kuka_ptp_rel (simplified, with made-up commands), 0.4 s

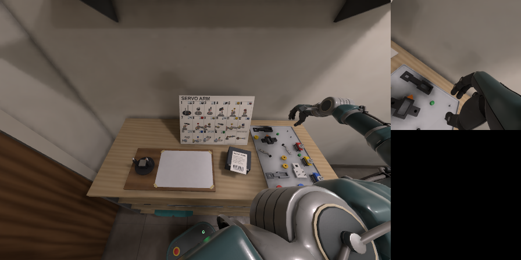R joints 105 110 -116 71 90 -38 -7, 291 -761 178, -1 -6 -100, 84 -54 3, 35, tips 15 22 124, 24 72 126, 6 72 125, -10 40 66, -21 39 59. Torso joints 782. Base. Head -29 50. Camera 118 -46 699, 56 -31 -77, -49 -87 0

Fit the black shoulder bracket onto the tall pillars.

PTP_REL {A1 28.16, A2 8.93, A3 -6.28, A4 -0.03, A5 -14.52, A6 -14.02, A7 -7.61}
GRIP(34.4)
SET_base({forward -0.2, left -0.1, turn_left 0.00})
